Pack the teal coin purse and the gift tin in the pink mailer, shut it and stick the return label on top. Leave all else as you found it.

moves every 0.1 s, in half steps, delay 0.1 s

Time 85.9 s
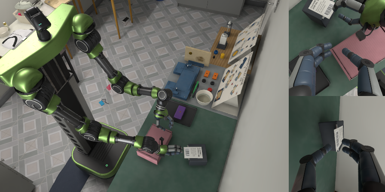C554 R526857398595531501531405501026t500478646i512521647m488521647e394806414 L508841433531586459409514461026t500522645i512479647m488479647e432809503

hold
hold
L498500501
Rt500502500i500498500m500498500
R508502499t500503499i500497499m500498499
R520506497t500501500i500499500m500499500
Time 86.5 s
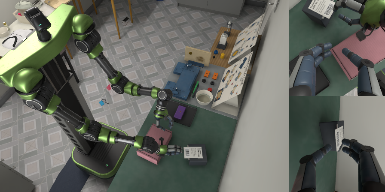C554 R525857398595531500531405501024t500479646i512520647m488520647e395806414 L508841433531586459409514461026t500522645i512479647m488479647e432809503

R529508499i500499500m500499500
R534508499t500501500i500499500
R532510500t500505500i500495500m500495500
R527508499
R517504501t500501500i500499500m500499500
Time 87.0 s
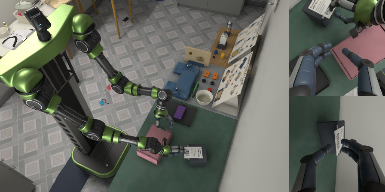C554 R532860397595531501531405501018t500482645i512517647m488517646e403799413 L508841433531586459409514461026t500522645i512479647m488479647e432809503

Rt500505499i500496499m500496499
R500498500t500501500i500499500m500499500
Rt500505498i500496499m500496499
Rt500503500i500496500m500497500
Rt500503501m500496501
